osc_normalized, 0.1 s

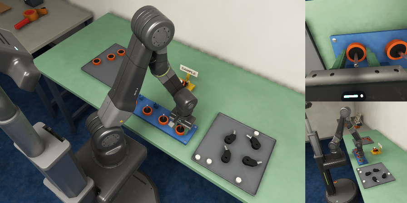R 341 -201 30, 0 0 -100, 2 100 0, 48. Base. Camera -233 -420 982, 52 35 -78, 57 -82 1

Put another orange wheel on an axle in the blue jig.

[-0.001, 0.003, 0.000, 0.000, 0.000, 0.000, -0.20, 0.000, 0.000, 0.000]
